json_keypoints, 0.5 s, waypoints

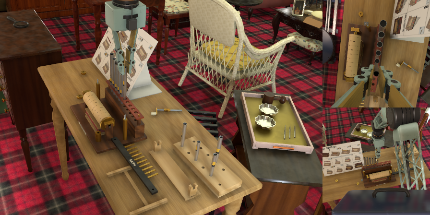R 785 26 1028, 0 0 -100, 100 -1 0, 13. Camera 295 -1013 1648, 44 69 -57, 86 -50 7
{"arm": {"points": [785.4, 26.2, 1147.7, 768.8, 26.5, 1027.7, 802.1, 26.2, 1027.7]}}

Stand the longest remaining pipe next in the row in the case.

{"arm": {"points": [785.6, 26.8, 1114.1, 770.4, 26.4, 994.1, 800.7, 25.9, 994.1]}}
